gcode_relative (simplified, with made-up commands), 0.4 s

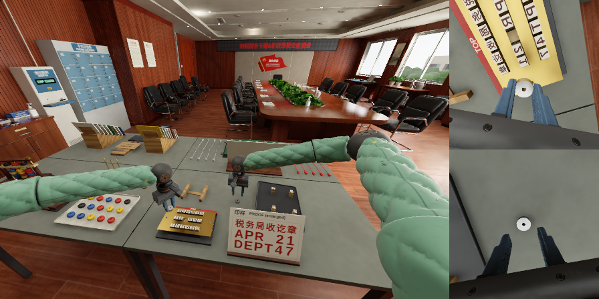R 770 -290 71, 0 0 -100, 45 89 0, 40. L 734 77 116, 0 0 -100, -52 85 0, 25. Camera 153 -27 731, 84 -25 -49, -28 -96 0

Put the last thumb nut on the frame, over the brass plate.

T1 G91 G1 X0.1 Y-0.6 Z-0.3
T2 G91 G1 X4.4 Y25.0 Z-10.1 A0.1 B0.0 C14.8 S0.0
